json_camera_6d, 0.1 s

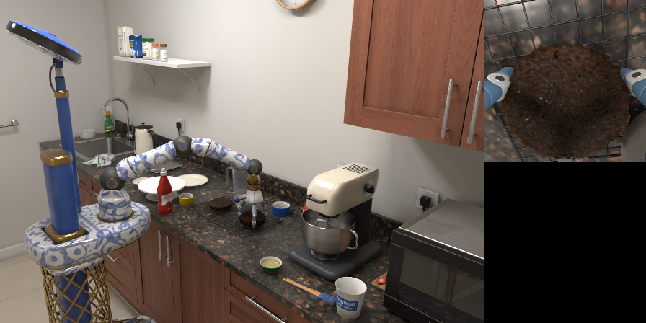R 49 265 1925, -2 95 31, -5 -31 95, 100, tips 0 -59 147, 50 29 146, -50 29 146. Base. Camera 871, 1 -95 -31
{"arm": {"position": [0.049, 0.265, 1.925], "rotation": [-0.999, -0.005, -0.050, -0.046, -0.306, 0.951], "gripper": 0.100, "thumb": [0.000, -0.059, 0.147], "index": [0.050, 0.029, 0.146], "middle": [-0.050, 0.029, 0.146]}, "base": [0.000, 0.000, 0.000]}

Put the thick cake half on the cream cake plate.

{"arm": {"position": [0.048, 0.263, 1.924], "rotation": [-0.999, -0.005, -0.051, -0.047, -0.306, 0.951], "gripper": 0.085, "thumb": [0.000, -0.057, 0.147], "index": [0.048, 0.028, 0.146], "middle": [-0.048, 0.028, 0.147]}, "base": [0.000, 0.000, 0.000]}
